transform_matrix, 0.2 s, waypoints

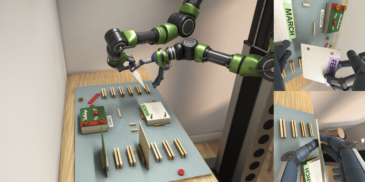R 514 -173 1047, -61 -57 -55, -73 13 67, 0, tips 0 -8 144, 12 7 146, -12 6 146. L 467 -65 1033, 62 -12 -77, 78 0 63, 120, tips 0 69 146, 12 -68 147, -12 -68 147. Base. Camera 726 867 1484, -21 -85 -48, -97 23 1
right matrix: 0.309 -0.728 -0.612 0.514 -0.810 0.135 -0.570 -0.173 0.497 0.673 -0.548 1.047; gripper: 0.000; thumb: 0.000 -0.008 0.144; index: 0.012 0.007 0.146; middle: -0.012 0.006 0.146
left matrix: 0.076 0.780 0.621 0.467 0.992 0.001 -0.123 -0.065 -0.097 0.625 -0.774 1.033; gripper: 0.120; thumb: 0.000 0.069 0.146; index: 0.012 -0.068 0.147; middle: -0.012 -0.068 0.147
base: 0.000 0.000 0.000

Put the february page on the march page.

right matrix: 0.358 -0.610 -0.707 0.518 -0.816 0.163 -0.555 -0.153 0.454 0.775 -0.439 1.041; thumb: 0.000 0.009 0.135; index: 0.012 -0.007 0.139; middle: -0.012 -0.008 0.139
left matrix: 0.080 0.772 0.630 0.469 0.992 0.001 -0.127 -0.068 -0.099 0.635 -0.766 1.035; index: 0.012 -0.067 0.147
